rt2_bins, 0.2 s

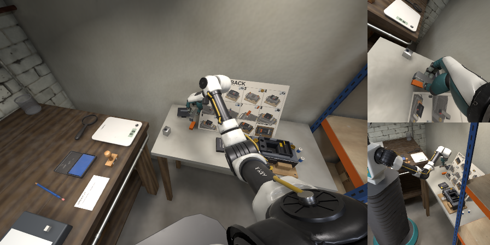R 583 -351 990, 1 -1 -100, 82 58 0, 15, tips 15 32 124, 24 61 125, 6 62 125, -10 43 56, -22 42 51. Base. Head -26 46. Camera 66 -40 1537, 63 -30 -72, -44 -90 0

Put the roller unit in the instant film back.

0 123 124 134 129 128 138 254 128 128 128 128 128 128 128 128 128 128 128 128 128 128 128 128 128 128 128 128
